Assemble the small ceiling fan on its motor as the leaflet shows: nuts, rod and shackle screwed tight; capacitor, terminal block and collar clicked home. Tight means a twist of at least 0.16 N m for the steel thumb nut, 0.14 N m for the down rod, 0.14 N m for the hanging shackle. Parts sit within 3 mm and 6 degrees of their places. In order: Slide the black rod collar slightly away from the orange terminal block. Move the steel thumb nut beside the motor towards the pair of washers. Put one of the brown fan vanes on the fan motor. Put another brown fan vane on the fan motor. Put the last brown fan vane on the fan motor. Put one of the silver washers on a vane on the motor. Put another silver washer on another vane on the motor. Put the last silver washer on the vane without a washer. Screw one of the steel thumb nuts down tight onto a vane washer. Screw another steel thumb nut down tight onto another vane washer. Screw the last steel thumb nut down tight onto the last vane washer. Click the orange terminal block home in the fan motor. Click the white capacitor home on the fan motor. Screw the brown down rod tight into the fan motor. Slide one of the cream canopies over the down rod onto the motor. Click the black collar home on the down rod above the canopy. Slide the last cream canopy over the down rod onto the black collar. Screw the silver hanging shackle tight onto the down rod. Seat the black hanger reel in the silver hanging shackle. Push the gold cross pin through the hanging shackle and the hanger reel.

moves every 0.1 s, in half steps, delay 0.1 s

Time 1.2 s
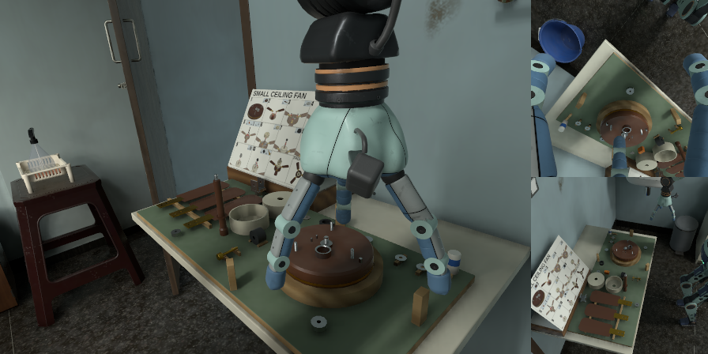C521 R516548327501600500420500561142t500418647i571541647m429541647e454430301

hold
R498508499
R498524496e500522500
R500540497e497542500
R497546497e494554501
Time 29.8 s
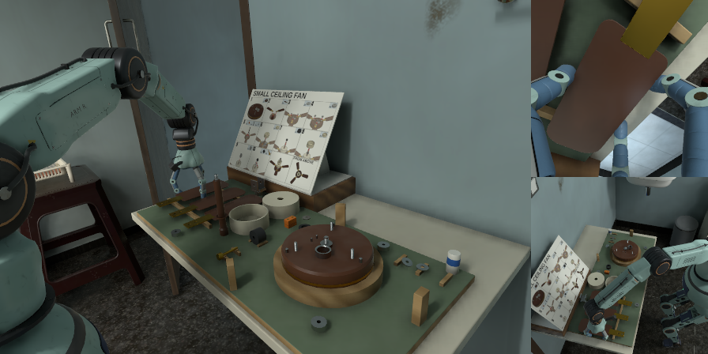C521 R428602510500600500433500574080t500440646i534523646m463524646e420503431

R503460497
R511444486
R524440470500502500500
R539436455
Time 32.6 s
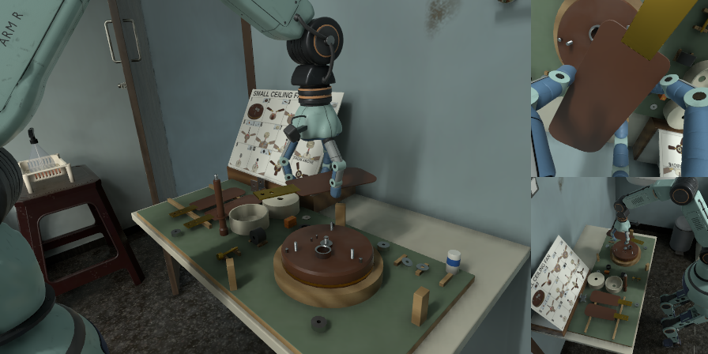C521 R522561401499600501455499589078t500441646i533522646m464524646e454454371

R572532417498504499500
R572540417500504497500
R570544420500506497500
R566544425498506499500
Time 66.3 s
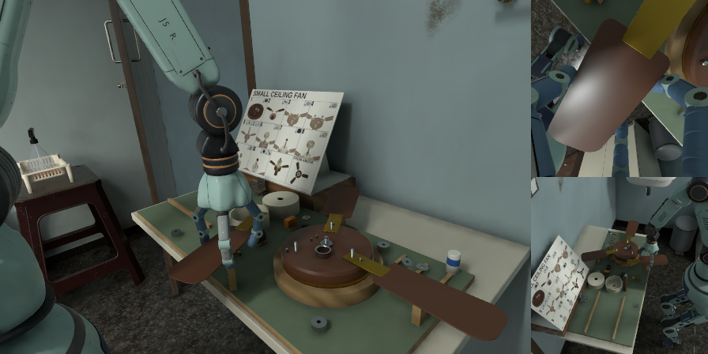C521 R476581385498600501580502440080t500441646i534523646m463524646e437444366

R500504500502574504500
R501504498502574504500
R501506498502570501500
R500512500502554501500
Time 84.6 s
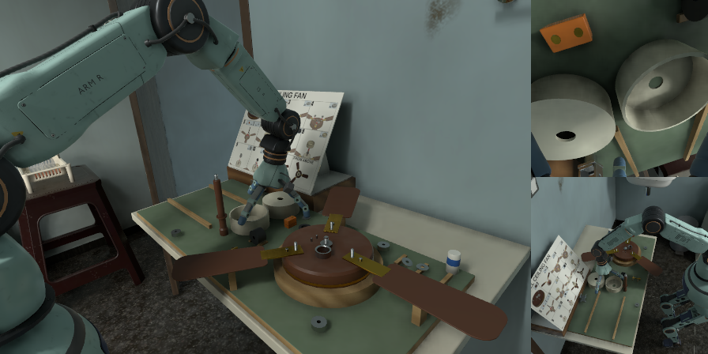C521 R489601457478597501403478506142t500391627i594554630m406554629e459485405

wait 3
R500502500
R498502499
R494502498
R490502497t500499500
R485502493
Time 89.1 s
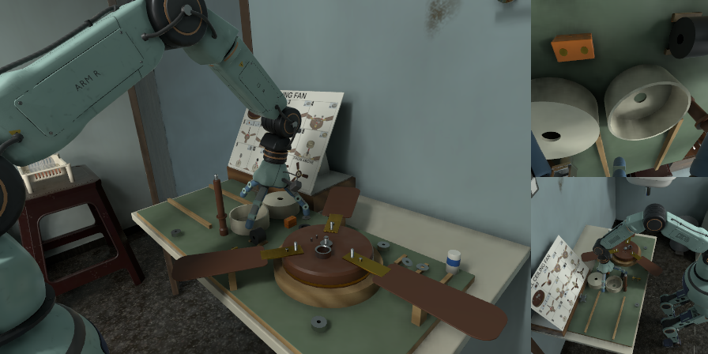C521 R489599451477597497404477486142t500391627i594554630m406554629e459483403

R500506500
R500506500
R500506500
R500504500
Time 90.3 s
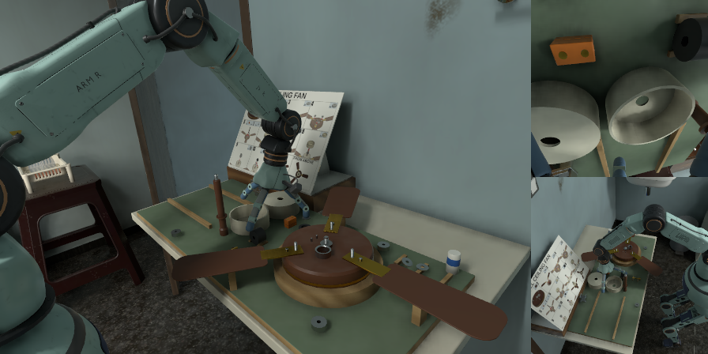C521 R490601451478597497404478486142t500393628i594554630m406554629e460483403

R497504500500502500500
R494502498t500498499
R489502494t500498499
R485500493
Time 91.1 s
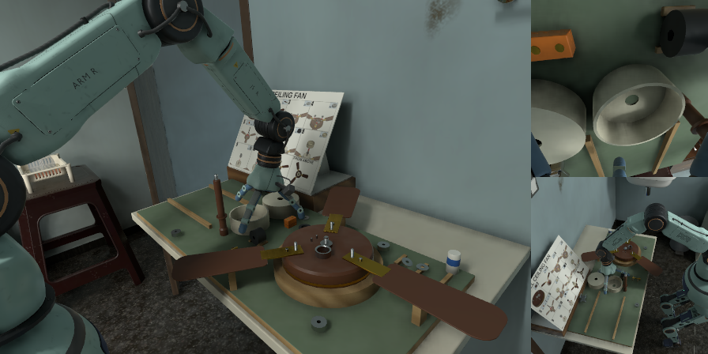C521 R485601449478598497403478486142t500390627i594554630m406554629e458481403

R498500499t500501500
R500492500
R500484500500500500500
R498482499501500493500
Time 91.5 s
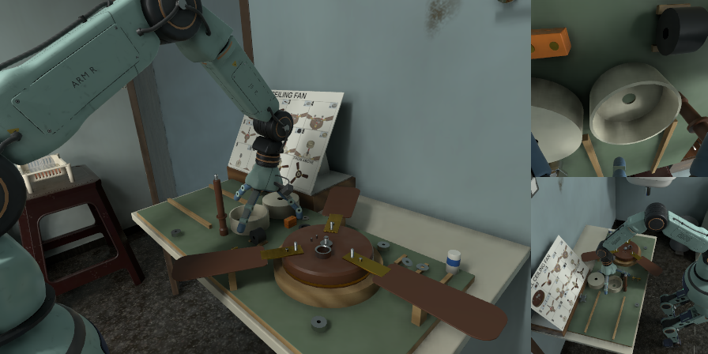C521 R485599449479598497403478486142t500392627i594554630m406554629e457479402

R497484500501500486500
R496480502504500480500
R497476500505500478500
R498468499504500480500
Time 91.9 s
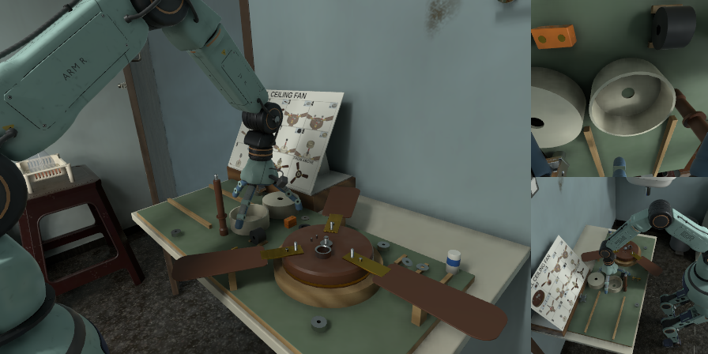C521 R485595449491600499401491486142t500392627i594554630m406554629e452472400

R500466500502500481500
R500478503
R500492500
hold
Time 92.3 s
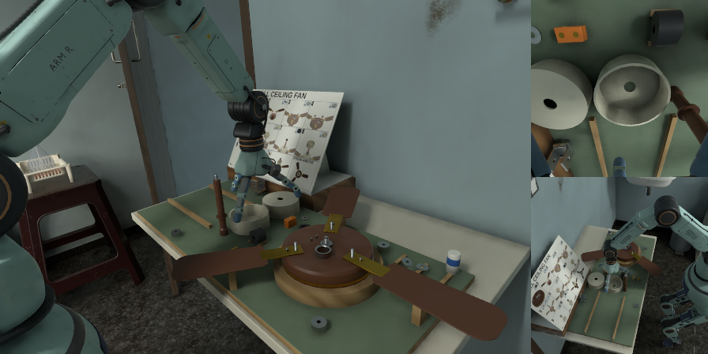C521 R485590449499600500401499486142t500392627i594554630m406554629e448468398

hold
R509500515498512499500
R517500529498524499500
R518502535500528500500
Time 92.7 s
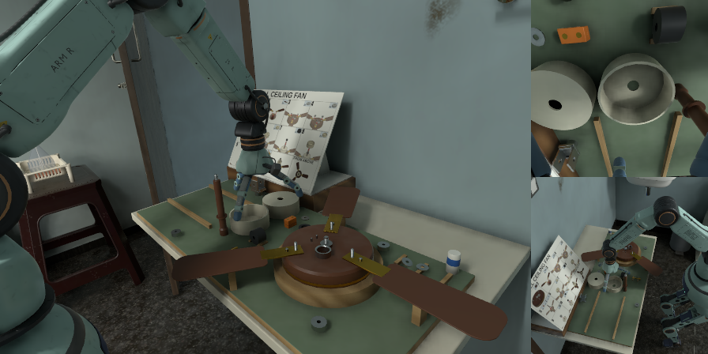C521 R487590452500600500400500495142t500392627i594554630m406554629e449470400

R515502530500524500500
R509500518501514498500
hold
hold
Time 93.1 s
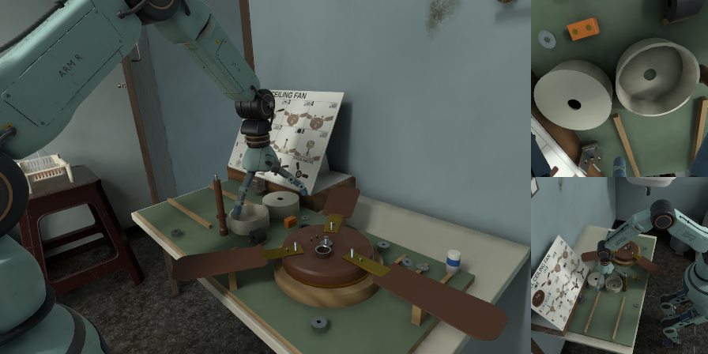C521 R489590456500600500400500507142t500392627i594554630m406554629e450472402

R500500500500500500500
R500500500500500503500
R500506500500500513500
R501514498501500524500
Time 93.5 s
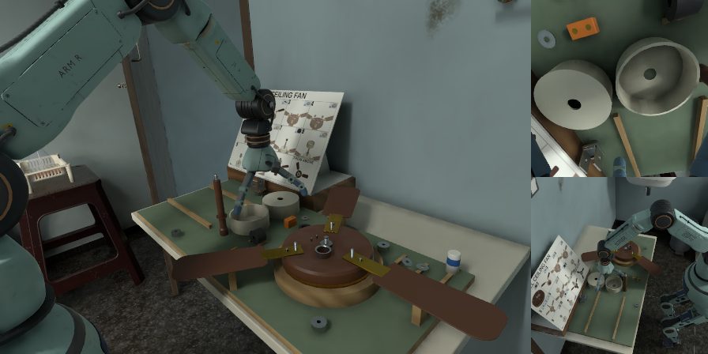C521 R488591456496600500400496507142t500392627i594554630m406554629e451473402

R503520500501500527500
R503524500503500525500
R501530498502500517500
R500534500501500508500
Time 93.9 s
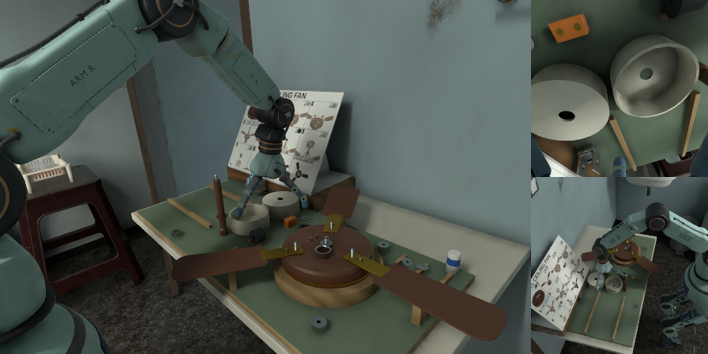C521 R488596456479598501402479506142t500392627i594554630m406554629e457481403

R500522500
R500508500502500501500
hold
hold
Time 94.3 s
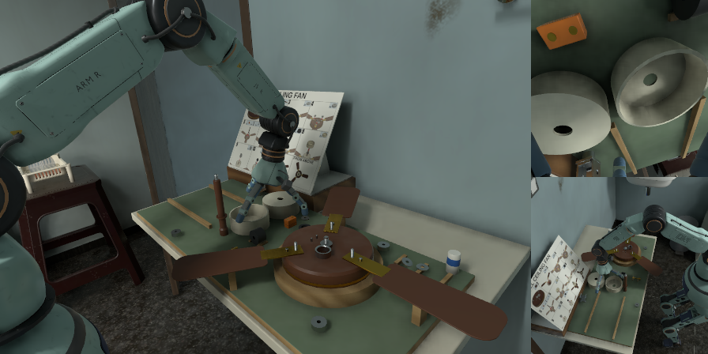C521 R488599456478597502403478506142t500392627i594554630m406554629e459483404

hold
R500502500
R500506500
R500508500
R500506500
R500506500
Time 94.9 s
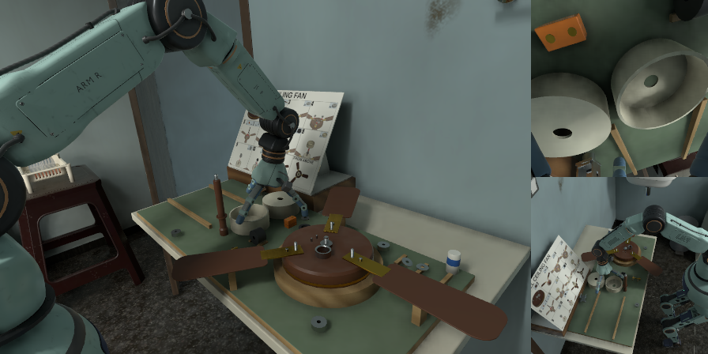C521 R488600456478597502403478506142t500392627i594554630m406554629e459484404

R500506500
R500506500
R500500500
hold
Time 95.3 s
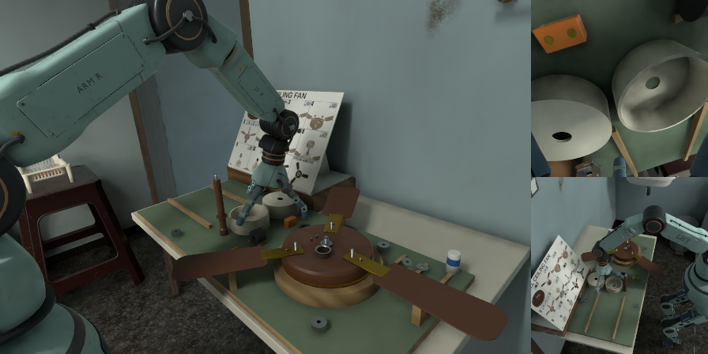C521 R488601456478598502403478506142t500392627i594554630m406554629e459484404

hold
hold
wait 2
R500502500499500502500
R501502498
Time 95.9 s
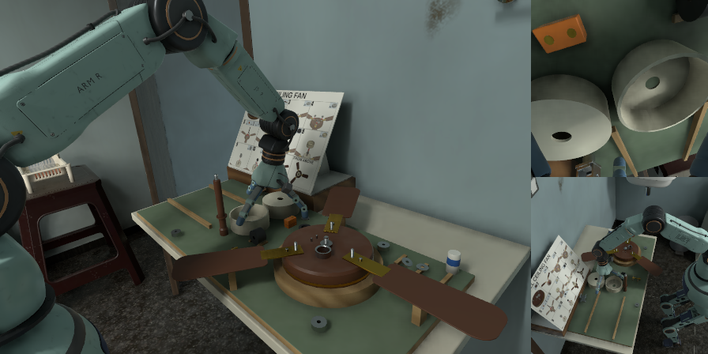C521 R488601456478597501403478506142t500391627i594554630m406554629e459484405

R503502497t500499499
R503502493
R504502488
R504502488t500498499
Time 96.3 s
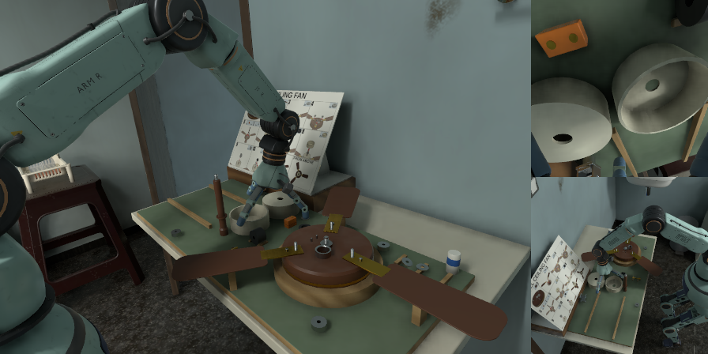C521 R489601455478598501403478506142t500392627i594554630m406554629e459484404

R503502490
R502502491
R502502494
R501500498
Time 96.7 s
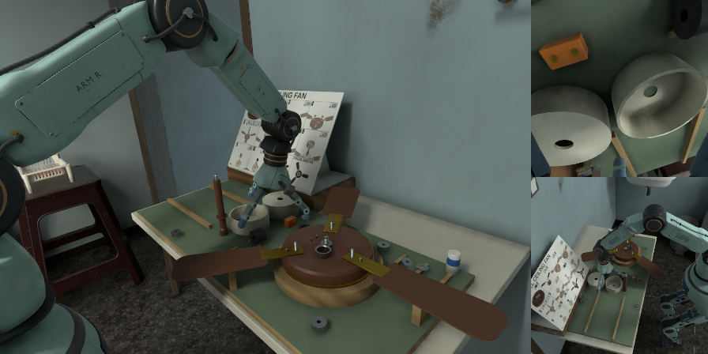C521 R490601453478598501403478506142t500390627i594554630m406554629e460483403

R501492498
R501484498
R500482500499500494500t500501500
R499482502500500484500
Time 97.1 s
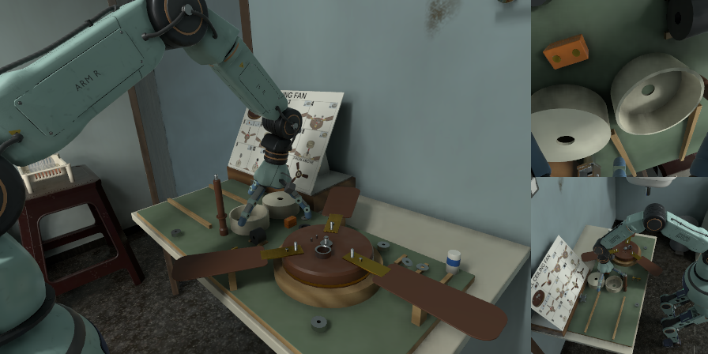C521 R490598453479598501402479506142t500390627i594554630m406554629e459481402

R496480502499500479500
R497476500499500479500
R498470499498500480500
R500466500498500480500
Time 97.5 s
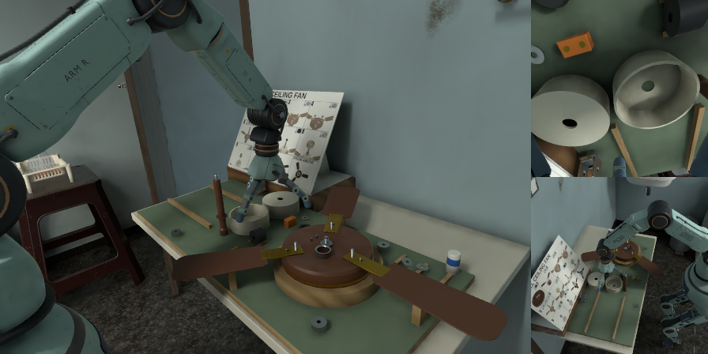C521 R490593453494600500400494507142t500392627i594554630m406554629e453474401

R500476500
hold
hold
hold
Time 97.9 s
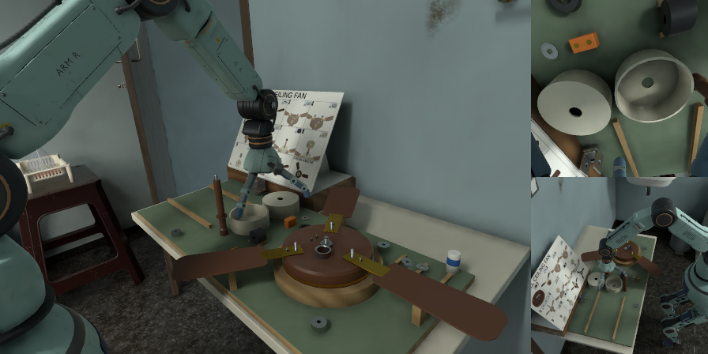C521 R490590453499600500400499507142t500392627i594554630m406554629e451471400

R494500513
R491500524
R493502518
hold
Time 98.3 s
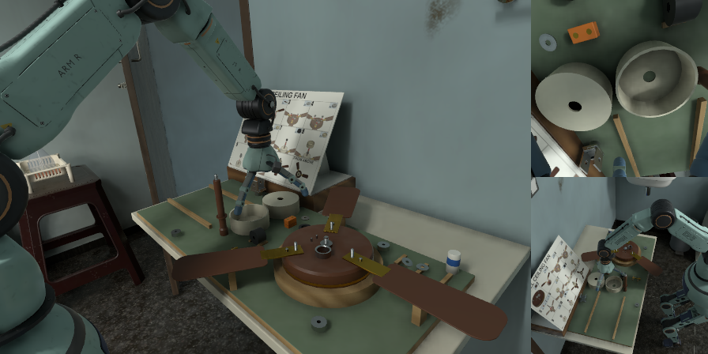C521 R489590456499600500400499507142t500392627i594554630m406554629e450472402

hold
hold
R500506500501500511500
R500514500501500524500
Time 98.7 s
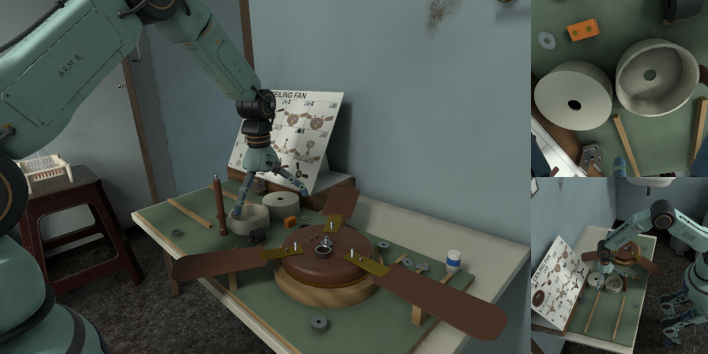C521 R489591456496600500400496507142t500392627i594554630m406554629e451473402

R503520500501500527500
R503524500503500525500
R503530500502500517500
R502534501501500511500
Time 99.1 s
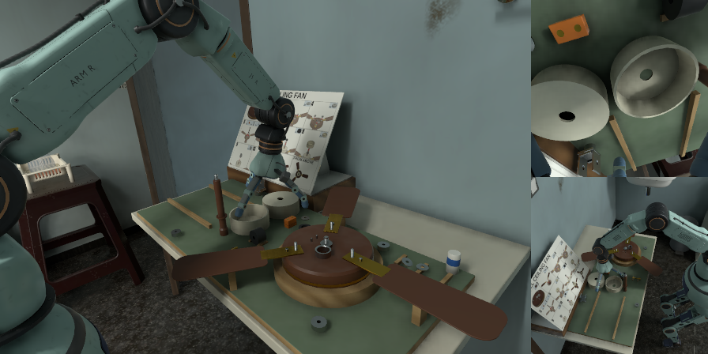C521 R489596456479598501402479506142t500392627i594554630m406554629e458481403

R500522500
hold
hold
R500502500
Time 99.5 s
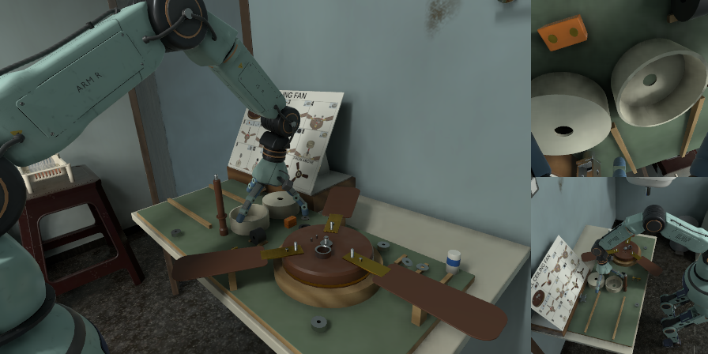C521 R489599456477597501403477506142t500392627i594554630m406554629e459483404

R500504500
R500506500
R500506500
R500506500
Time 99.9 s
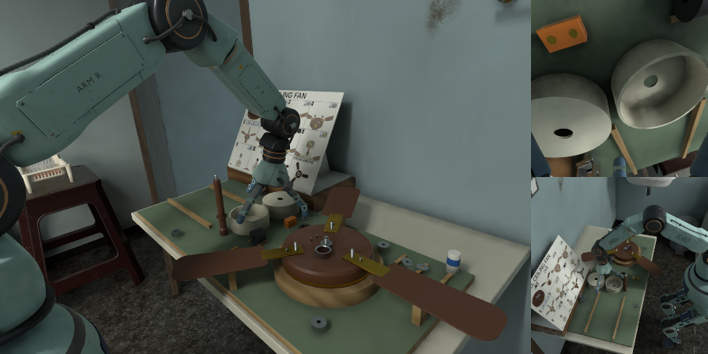C521 R489600456477597501403477506142t500392627i594554630m406554629e459484404

R500506500
R500506500
R500504500
R500500500
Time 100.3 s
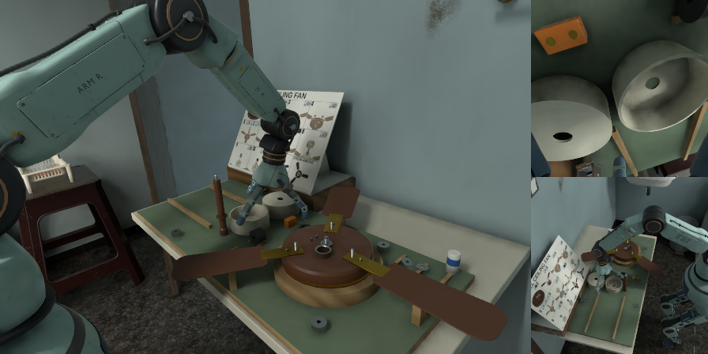C521 R489601456477597501403477506142t500392627i594554630m406554629e459484404

hold
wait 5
R500502500t500499499
R501502496
R503502493500500500500t500498499
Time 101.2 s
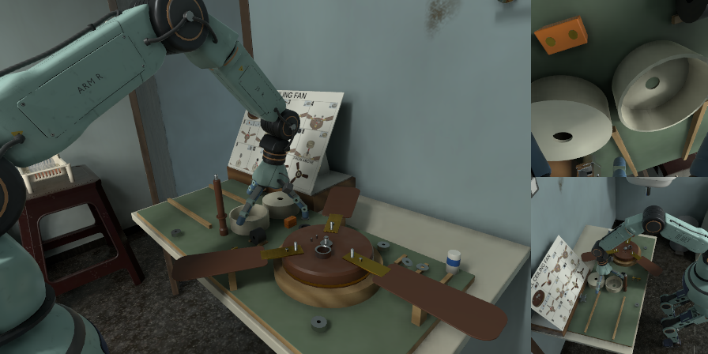C521 R489601456477597501403477506142t500392627i594554630m406554629e459484404

R504502488
R504502488
R503500490
R505500491
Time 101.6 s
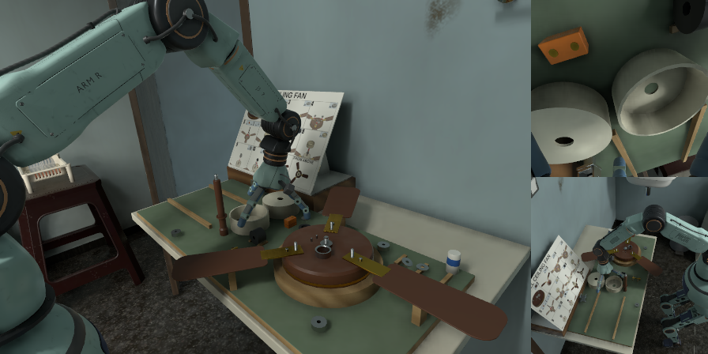C521 R490601454478597501403478506142t500390627i594554630m406554629e460483403

hold
R501500498
R500492500t500501500
R499484502500500497500
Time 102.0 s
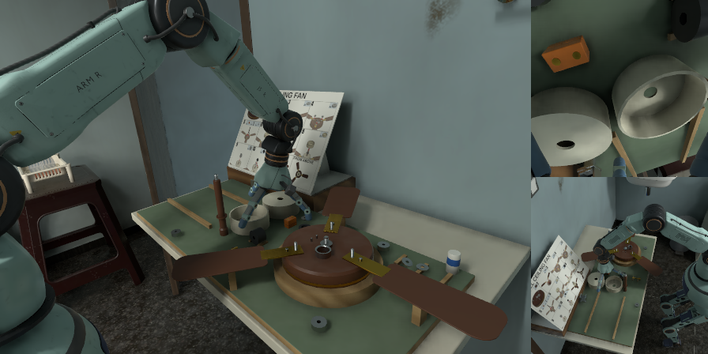C521 R490601453477597501403477506142t500390627i594554630m406554629e460483403

R497482500499500492500
R497484500498500486500
R496482499499500482500
R497476500499500479500
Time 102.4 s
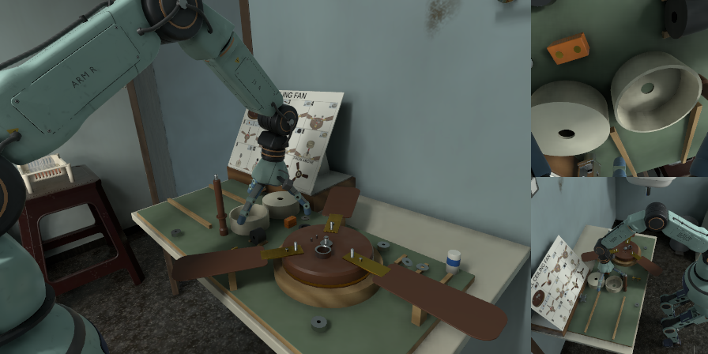C521 R490597453485599501401485507142t500392627i594554630m406554629e456477402

R497468500498500478500
R499466502498500480500
R500478500
R500492500
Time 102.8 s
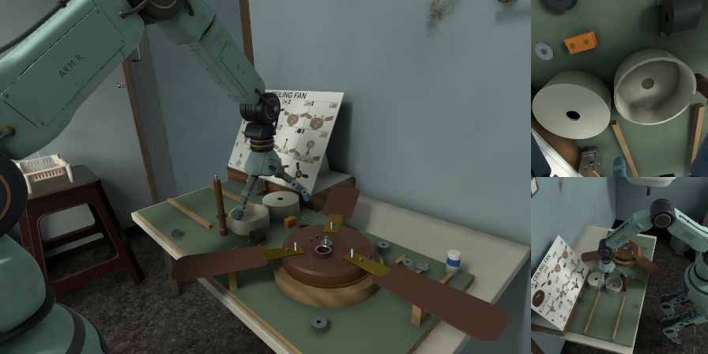C521 R490590453500600500400499507142t500392627i594554630m406554629e450471400

hold
hold
hold
Rt500503503i498499502m502499502
Rt500512511i490494509m510495509
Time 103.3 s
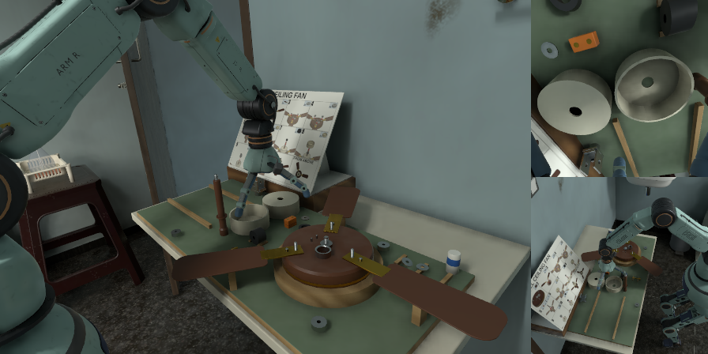C521 R490590453500600500400499507142t500392628i594554630m406554630e450471400

Rt500518514i482490514m518490514
Rt500520514i480489514m520489514
Rt500516510i484491510m516491510
Ri491495505
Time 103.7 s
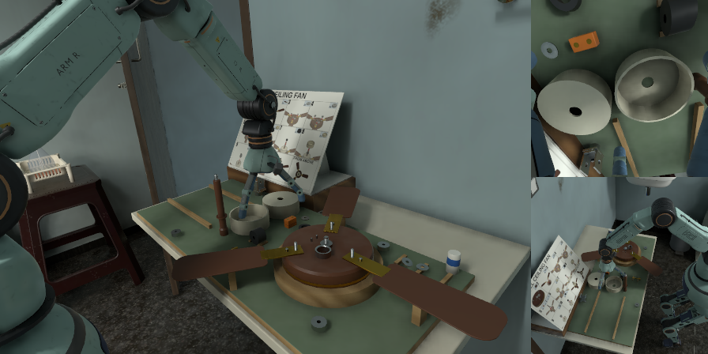C521 R490590453499600500400499507142t500411642i577545643m423545643e450471400

hold
Rt500502501
R503500500t500506500i494496500m506496500
R517496501498508499500t500512500i489493500m511493500
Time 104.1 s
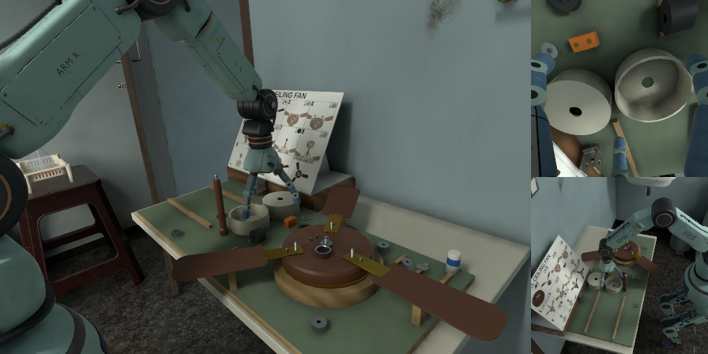C521 R490590453499600500400499507142t500418647i571541646m429541646e451471400

R532490502498520499500t500511500i489494500m510494500
R544490502500534500500t500509500i490494500m510494500
R554492503500544500500t500506500i489494500m510494500
R560500502500550500500t500506500i489494500m510494500
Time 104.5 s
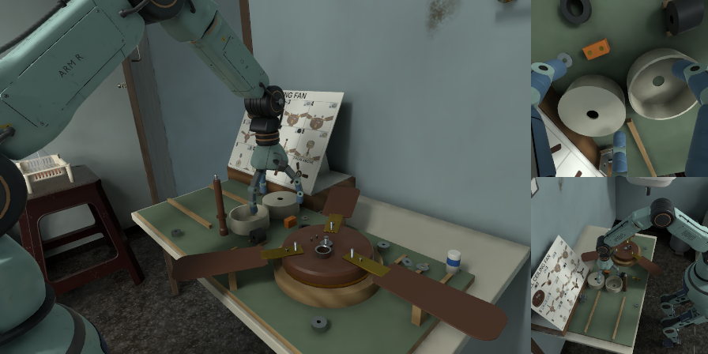C521 R499588453500600500404500530115t500432647i556532647m444533647e454474400

R562506503501552498500t500506500i490494500m510494500
R559512504501548498500t500507500i490494500m510494500
R552516503500542500500t500507500i489494500m511494500
R542518503500532500500t500508500i490494500m511494500
